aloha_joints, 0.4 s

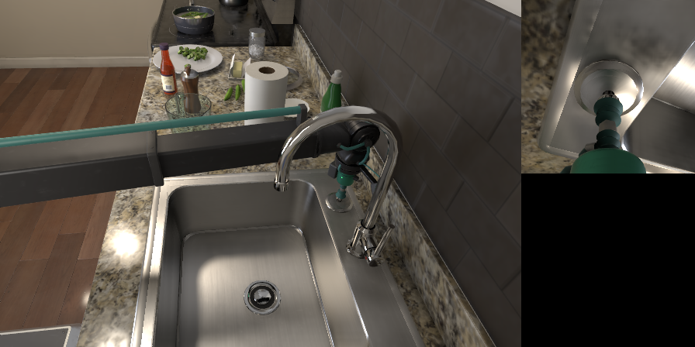R joints -6 91 293 280 0 -91 -121, 1096 115 938, 0 0 -100, -79 -61 0, 0. Torso joints 611. Camera 803 -438 1530, 12 74 -67, 99 -13 4
[-0.109, 1.589, 0.293, 0.280, -0.002, -1.589, -2.119, 0.00, 0.611]

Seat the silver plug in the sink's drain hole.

[-0.111, 1.609, 0.287, 0.274, -0.003, -1.608, -2.130, 0.00, 0.611]
